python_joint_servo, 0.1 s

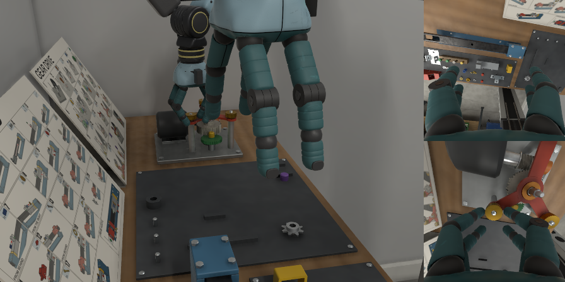R joints 31 76 -60 98 73 -64 -161, 391 -420 958, 0 0 -100, -100 -7 0, 30, tips 18 -23 131, 19 23 131, -19 23 131, -19 -23 131. L joints 73 40 -70 98 -102 100 -35, 489 163 1156, 0 0 -100, 0 -100 0, 112, tips 19 66 131, 19 -66 131, -19 -66 131, -19 66 131. Torso joints 899. Base. Camera 627 473 1286, -28 -88 -39, -95 31 -2
right.servo_j([0.543, 1.334, -1.055, 1.717, 1.267, -1.117, -2.817])
right.gripper.move(0.030)
right.move_thumb(0.018, -0.023, 0.131)
right.move_index(0.019, 0.023, 0.131)
right.move_middle(-0.019, 0.023, 0.131)
right.move_ring(-0.019, -0.023, 0.131)
left.servo_j([1.266, 0.699, -1.219, 1.711, -1.783, 1.750, -0.619])
left.gripper.move(0.112)
left.move_thumb(0.019, 0.066, 0.131)
left.move_index(0.019, -0.066, 0.131)
left.move_middle(-0.019, -0.066, 0.131)
left.move_ring(-0.019, 0.066, 0.131)
torso.move(0.899)
base.move(0.000, 0.000, 0.000)

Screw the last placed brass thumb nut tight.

right.servo_j([0.543, 1.335, -1.054, 1.715, 1.270, -1.118, -2.810])
right.gripper.move(0.024)
right.move_thumb(0.018, -0.018, 0.131)
right.move_index(0.019, 0.018, 0.131)
right.move_middle(-0.019, 0.018, 0.131)
right.move_ring(-0.019, -0.018, 0.131)
